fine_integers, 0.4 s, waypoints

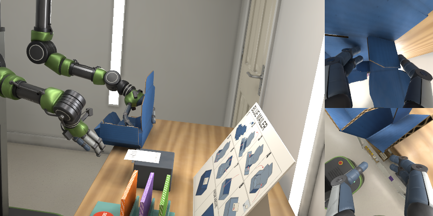R 410 -171 6, 44 43 -79, 82 -55 16, 50, tips 0 -34 145, 12 32 147, -12 33 147. L 537 87 36, 40 -60 -69, 91 34 23, 79, tips 0 50 145, 12 -48 146, -12 -44 146. Base. Camera 722 -1307 503, -7 96 -27, 99 10 9
40952,-17101,589,-24548,-13972,-9359,4951,0,-3408,14540,1152,3250,14665,-1152,3256,14672,53739,8677,3630,14305,18715,-3306,7869,0,4972,14541,1151,-4806,14595,-1152,-4408,14641,0,0,0

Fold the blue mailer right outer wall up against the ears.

41126,-15553,1607,-22715,-7881,-11449,4957,0,-3429,14589,1151,3270,14664,-1151,3238,14648,53687,8574,3211,14444,18637,-3088,7717,0,4807,14593,1151,-4790,14673,-1152,-4447,14642,2,1,0
